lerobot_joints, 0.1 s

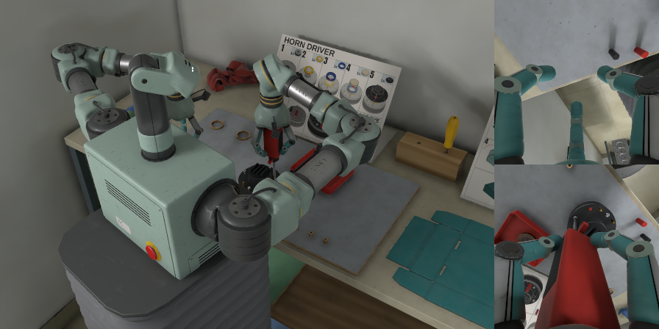R joints 87 1 -79 94 -136 126 119, 427 83 997, 0 1 -100, -33 95 1, 41, tips 0 -28 144, 26 13 145, -25 13 145. L joints 94 78 -96 134 -125 107 -51, 330 356 946, 0 0 -100, 29 -96 0, 60, tips 0 38 146, 33 -19 146, -33 -19 146. Torso joints 368. Base. Camera -456 -784 1986, 51 57 -64, 71 -70 -5
{"right_j1.pos": 87.2, "right_j2.pos": 1.3, "right_j3.pos": -78.7, "right_j4.pos": 94.4, "right_j5.pos": -136.4, "right_j6.pos": 125.8, "right_j7.pos": 119.3, "right_grip.pos": 29, "right_thumb_x.pos": 0.0, "right_thumb_y.pos": -28.0, "right_thumb_z.pos": 144.2, "right_index_x.pos": 26.0, "right_index_y.pos": 12.9, "right_index_z.pos": 144.7, "right_middle_x.pos": -25.3, "right_middle_y.pos": 13.1, "right_middle_z.pos": 144.7, "left_j1.pos": 93.6, "left_j2.pos": 77.6, "left_j3.pos": -95.8, "left_j4.pos": 133.9, "left_j5.pos": -125.1, "left_j6.pos": 106.7, "left_j7.pos": -51.0, "left_grip.pos": 42, "left_thumb_x.pos": 0.0, "left_thumb_y.pos": 37.6, "left_thumb_z.pos": 146.2, "left_index_x.pos": 32.8, "left_index_y.pos": -19.2, "left_index_z.pos": 146.4, "left_middle_x.pos": -32.6, "left_middle_y.pos": -18.9, "left_middle_z.pos": 146.4, "t1.pos": 368.3, "forward.pos": 0.0, "left.pos": 0.0, "turn_left.pos": 0.0}

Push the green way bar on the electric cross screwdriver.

{"right_j1.pos": 86.5, "right_j2.pos": 1.2, "right_j3.pos": -79.2, "right_j4.pos": 94.2, "right_j5.pos": -136.8, "right_j6.pos": 125.3, "right_j7.pos": 119.4, "right_grip.pos": 18, "right_thumb_x.pos": 0.0, "right_thumb_y.pos": -3.9, "right_thumb_z.pos": 133.1, "right_index_x.pos": -7.5, "right_index_y.pos": -5.0, "right_index_z.pos": 123.8, "right_middle_x.pos": 8.5, "right_middle_y.pos": -3.9, "right_middle_z.pos": 124.7, "left_j1.pos": 93.5, "left_j2.pos": 77.5, "left_j3.pos": -95.9, "left_j4.pos": 133.6, "left_j5.pos": -125.0, "left_j6.pos": 106.6, "left_j7.pos": -51.2, "left_grip.pos": 42, "left_thumb_x.pos": 0.0, "left_thumb_y.pos": 37.9, "left_thumb_z.pos": 146.2, "left_index_x.pos": 32.6, "left_index_y.pos": -19.4, "left_index_z.pos": 146.6, "left_middle_x.pos": -33.0, "left_middle_y.pos": -19.0, "left_middle_z.pos": 146.5, "t1.pos": 368.1, "forward.pos": 0.0, "left.pos": 0.0, "turn_left.pos": 0.0}
